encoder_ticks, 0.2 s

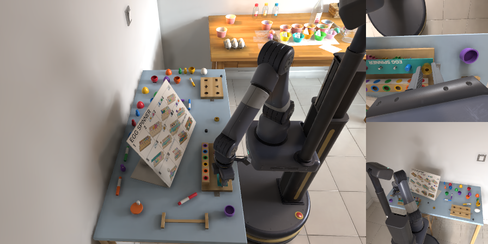R joints -49 31 99 1 52 -147, 319 301 61, -2 -1 -100, -27 96 0, 25. Torso joints 417. Base. Camera 407 874 957, 8 -71 -70, -100 -6 -5
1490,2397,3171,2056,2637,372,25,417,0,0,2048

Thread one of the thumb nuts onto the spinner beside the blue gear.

1491,2397,3172,2059,2635,500,0,417,0,0,2048
